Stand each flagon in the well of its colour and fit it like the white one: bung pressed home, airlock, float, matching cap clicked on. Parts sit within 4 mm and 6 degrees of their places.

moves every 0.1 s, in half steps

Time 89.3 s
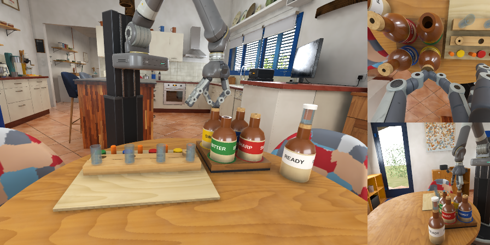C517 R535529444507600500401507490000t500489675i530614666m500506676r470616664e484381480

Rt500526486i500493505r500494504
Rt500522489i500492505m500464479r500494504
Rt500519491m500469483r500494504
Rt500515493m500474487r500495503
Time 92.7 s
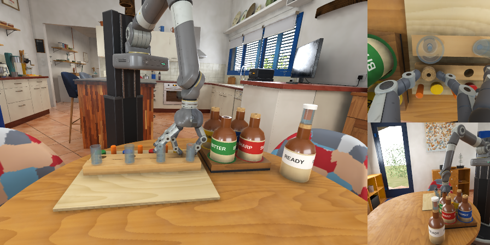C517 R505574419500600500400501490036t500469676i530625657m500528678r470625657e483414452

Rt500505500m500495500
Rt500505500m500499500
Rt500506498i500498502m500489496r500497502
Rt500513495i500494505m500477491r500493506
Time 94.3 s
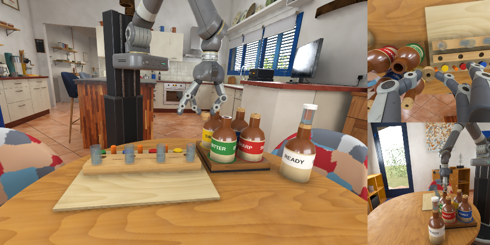C517 R522529416500600500400500503030t500472675i530596676m500525677r470598675e481388469

R579426489500508500500e518492524
R583446488500508500500r500497501e524508511
R570470490
R552488493500502500500
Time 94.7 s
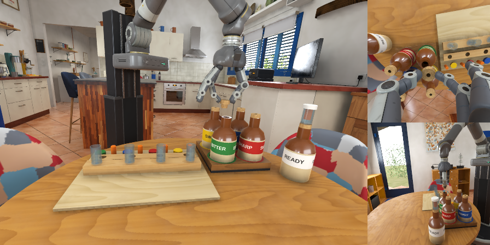C517 R538519414500600500400500507030t500472675i530595676m500525677r470595676e486388473

R526496496
hold
hold
hold
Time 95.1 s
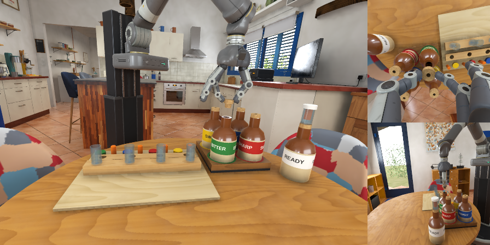C517 R540518414500600500400500508030t500472675i530595676m500525677r470595676e488390473

hold
hold
hold
R498520499
R498538499501500498500
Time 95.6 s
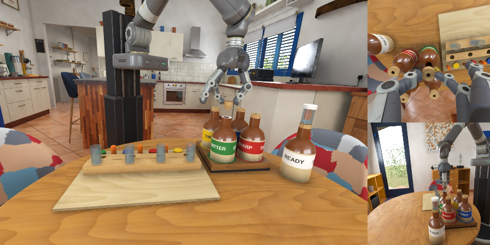C517 R540521414500600500400500508030t500472675i530595676m500525677r470595676e488391473

R498540499
R498532499501500498500
R500526500
R502520501
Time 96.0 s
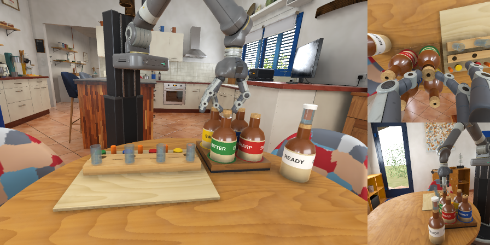C517 R540528414501600501400501508030t500472675i530595676m500525677r470595676e490395470

R502516501
R499512502
R499512502
hold
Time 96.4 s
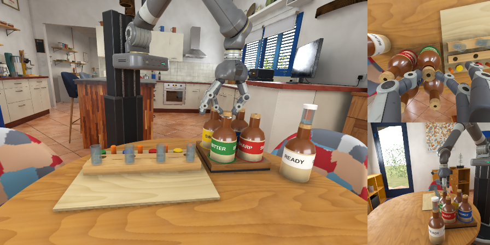C517 R540530414502600500400502508029t500472675i530595676m500525677r470595676e490396470

R500506500
hold
Rt500515495m500477492
Rt500505499m500492498
Rt500499500m500501500
Rt500498500m500502500
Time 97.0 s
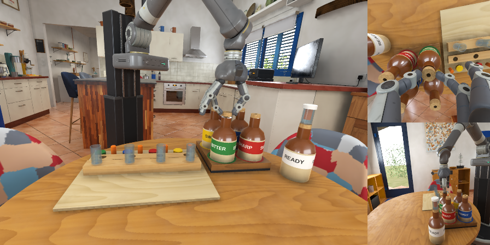C517 R540530414502600500400502508033t500471675i530595676m500527678r470595676e490396470

Rt500497500m500502500
Rt500496500m500503500
Rt500494500i500514492m500505500r500514492
Rt500496500i500519489r500517491
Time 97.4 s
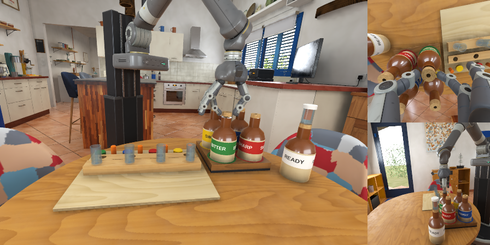C517 R540530414502600500400501508042t500466676i530602673m500531678r470602673e490396469

Ri500520488r500517490
Ri500517488r500515490
Ri500511491r500513490
Ri500507494r500510492
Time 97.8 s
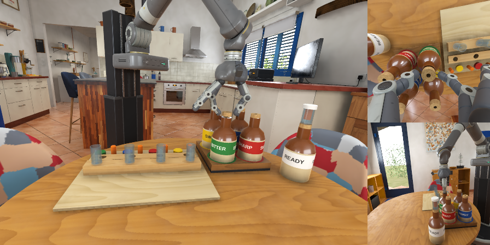C517 R540530414502600500400501508045t500465676i530622659m500533678r470621660e490396469

hold
hold
R500484500t500504500i500501499m500496500
R500470500
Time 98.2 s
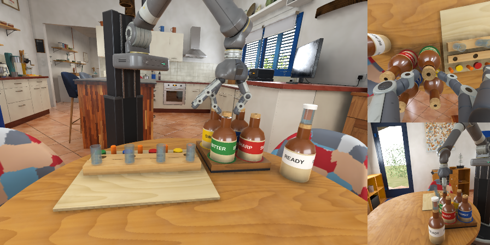C517 R540528414502600500400502508042t500466676i530624657m500531678r470624657e490395470

R498472501499500498500t500504500m500496500
R496484501500500494500t500504500m500496500
R496492501500500494500t500504500m500496500
R498498501499500496500t500504500m500496500
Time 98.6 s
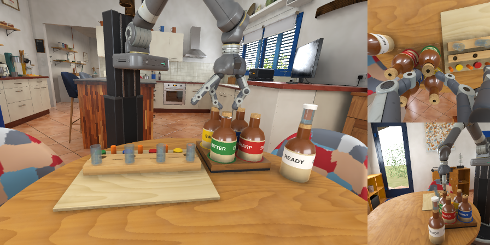C517 R540525414505600500400505508032t500471675i530624657m500526678r470624657e487391471

R500498500t500504500m500496500
Rt500504500m500496500
Rt500504500m500496500
Rt500504500m500496500
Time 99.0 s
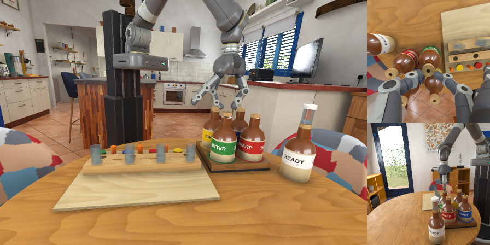C517 R540525414506600500400506508023t500475675i530624657m500521678r470624657e486391471

R500502500t500504500m500496500
Rt500504500m500496500
R500502500t500504500m500496500
Rt500504500m500496500
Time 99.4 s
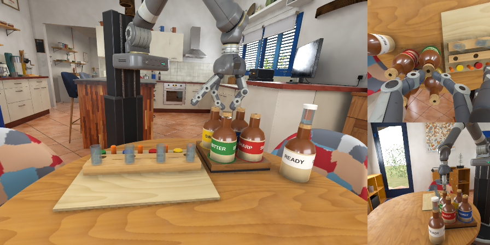C517 R540525414506600500400506508014t500480675i530624657m500517678r470624657e487391471

R500502500t500504500m500496500
R500504500t500504500m500496500
R500504500t500504500m500496500
R500506500t500504500m500496500
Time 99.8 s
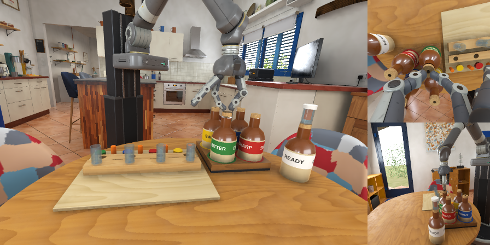C517 R540526414506600500400506508005t500484675i530624657m500512678r470624657e487392471

R500506500t500504500m500496500
R500508500t500504500m500496500
R498510499t500504500m500496500
R499516502t500504501
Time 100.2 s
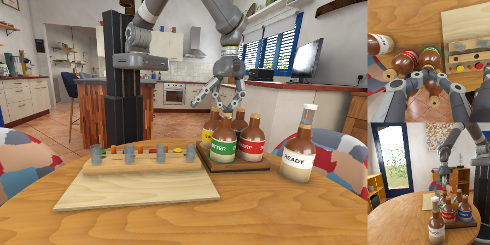C517 R539527414506600499400506508000t500487676i530624657m500508677r470624657e487392470

R499522502t500504499i500499501m500495498
R498530501t500515493i500494505m500479490r500495504
R496536501t500525486i500493506m500466479r500493506
R494542500t500527485i500492506m500462476r500492506
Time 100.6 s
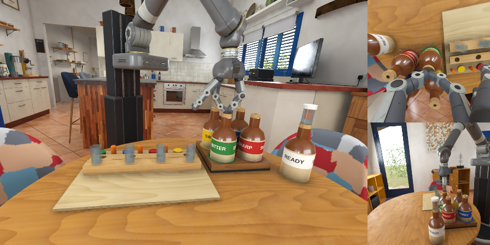C517 R540529414507600499401507507000t500490674i530619662m500506676r470619662e487393469

R495538503i500492506r500492506
Ri500492506r500492506
Ri500492505r500492505
Ri500492505r500492505
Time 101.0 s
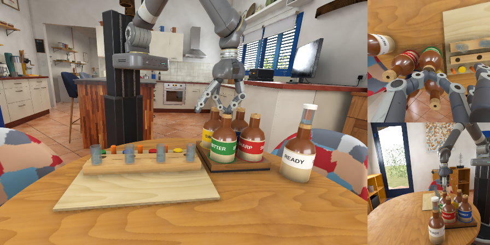C517 R540529414508600499401508508000t500490674i530609669m500506676r470609669e487393469

R493530502t500524487i500493504m500464477r500493504
R493510502t500512493i500501500m500478487r500501499e499502497
R489486501t500488500i500511492m500507499r500512492
R464466495t500472501i500516489m500529502r500518487
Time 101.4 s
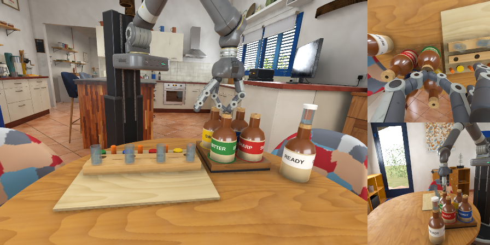C517 R538527414506600500400506508000t500485674i530612666m500508675r470613666e486392469

R433456488499502502500t500472502i500514489m500532503r500515489
R405478481501504502500i500509493
R392506477501504502500i500505496
R389522474501504502500t500496500r500501499
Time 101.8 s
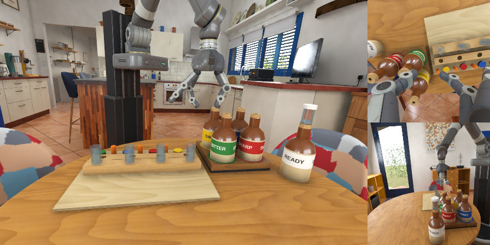C517 R516524409505600499401505510053t500461676i530625657m500537678r470625657e476385469

R386526477501506502500
R388530478501506504500e454502471
R390534477501506504500
R390536477501506504500
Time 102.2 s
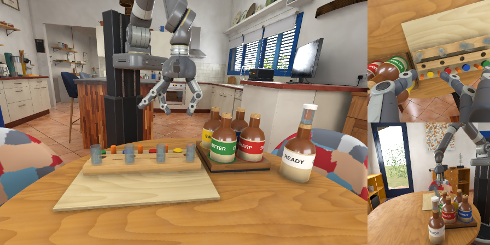C517 R491531404503600500401502515055t500460676i530625657m500538678r470625657e466385463

R390536477501506504500
R392536477499506504500
R390536477499506504500
R389538479501506504500
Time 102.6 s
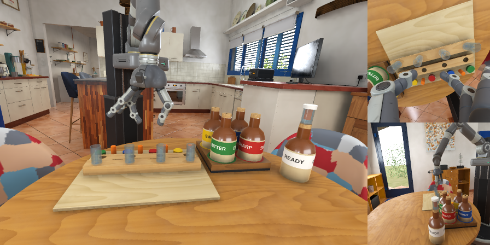C517 R466539399500600500402500519055t500460676i530625657m500538678r470625657e457389456

R390536477501506504500
R390536477501506502500e441528467
R392536477499506502500e438528470
R396534478499504502500e446530473
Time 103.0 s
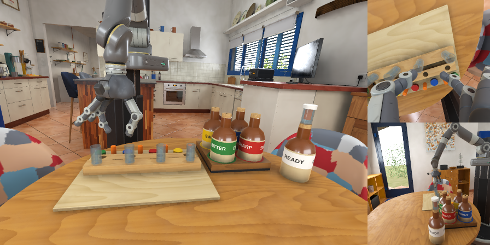C517 R442547394498600501403498524055t500460676i530625657m500538678r470625657e444395449

R405530481499504502500e451530476
R428524484e459524483
R449518490499502502500e472518489
R475508494e487508494
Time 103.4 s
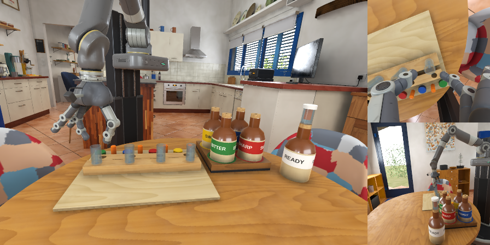C517 R427552391497600501403497525055t500460676i530625657m500538678r470625657e435401445

R494502500499500502500e499502498
hold
hold
hold
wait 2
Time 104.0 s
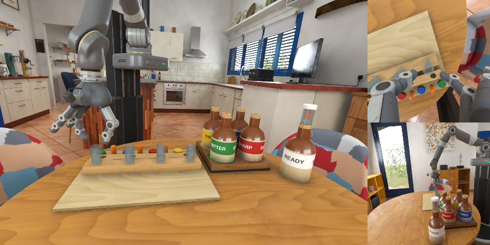C517 R427552391497600501403497525055t500460676i530625657m500538678r470625657e434401445

R500534500t500505500m500495500
R500566500
R500568500t500505500m500495500
R500552500t500505500m500495500
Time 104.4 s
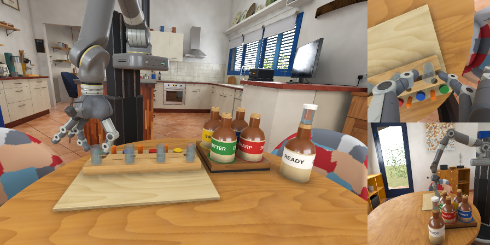C517 R427563391497600501403496525046t500464676i530625657m500533678r470625657e434409440

R500534500t500505500m500495500
R500518500t500505500m500495500
R500508500t500505500m500495500
Rt500505500m500495500
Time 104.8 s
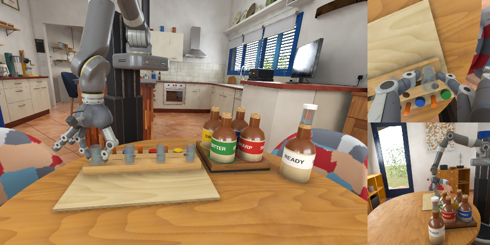C517 R427568391497600501403496525035t500469676i530625657m500528678r470625657e434413438

Rt500505500m500495500
Rt500505500m500495500
Rt500502499m500497499r500499501
Rt500506498i500497503m500490497r500495504
